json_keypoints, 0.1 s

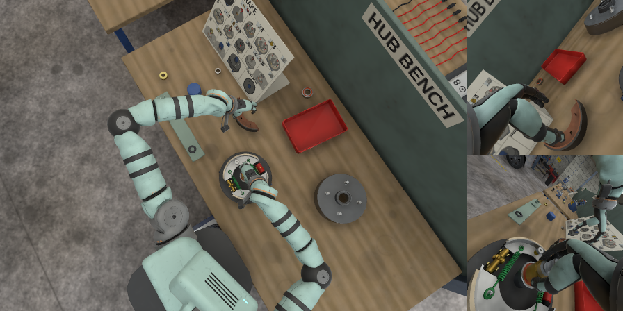R 374 236 107, 0 1 -100, 19 98 1, 27, tips 13 19 104, 21 59 105, 4 59 106. L 488 436 142, 0 0 -100, -98 17 0, 56, tips 13 -5 105, 20 -73 105, 5 -74 106. Base. Camera 261 138 1235, 10 16 -98, 85 -53 0
{"right": {"points": [373.4, 235.0, 227.2, 369.6, 212.5, 107.1, 378.3, 258.9, 107.4], "thumb": [13.0, 19.4, 104.2], "index": [20.6, 59.4, 104.6], "middle": [4.3, 59.1, 105.6]}, "left": {"points": [487.6, 436.4, 262.3, 450.1, 442.8, 142.2, 525.4, 429.6, 142.4], "thumb": [12.9, -4.8, 104.9], "index": [19.7, -73.4, 105.5], "middle": [5.3, -74.2, 105.6]}, "base": [0.0, 0.0, 0.000]}

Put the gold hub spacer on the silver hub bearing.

{"right": {"points": [373.7, 235.0, 227.5, 369.8, 212.2, 107.3, 378.7, 259.3, 107.6], "thumb": [13.0, 18.4, 104.2], "index": [20.6, 60.4, 104.6], "middle": [4.3, 60.1, 105.6]}, "left": {"points": [487.6, 436.3, 262.3, 450.2, 442.7, 142.3, 525.4, 429.5, 142.4], "thumb": [13.1, -4.9, 104.9], "index": [19.6, -73.4, 105.5], "middle": [5.2, -75.0, 105.5]}, "base": [0.0, -0.1, 0.000]}
